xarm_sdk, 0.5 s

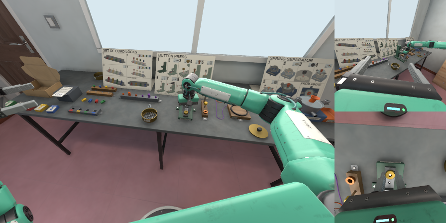R 651 -234 51, -1 0 -100, 10 99 0, 27. L 568 394 328, 49 -87 -7, -87 -49 -7, 110. Camera 136 -15 587, 70 -13 -70, -19 -98 0
right.set_servo_cartesian([650.7, -234.2, 50.8, -179.9, -0.4, 174.0])
right.set_gripper_position(206)
left.set_servo_cartesian([568.3, 394.2, 328.4, -136.6, -84.5, -104.1])
left.set_gripper_position(850)

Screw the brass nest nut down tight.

right.set_servo_cartesian([650.3, -234.4, 50.9, -179.6, -0.4, 110.8])
right.set_gripper_position(180)
left.set_servo_cartesian([568.2, 394.0, 328.5, -136.4, -84.5, -104.3])
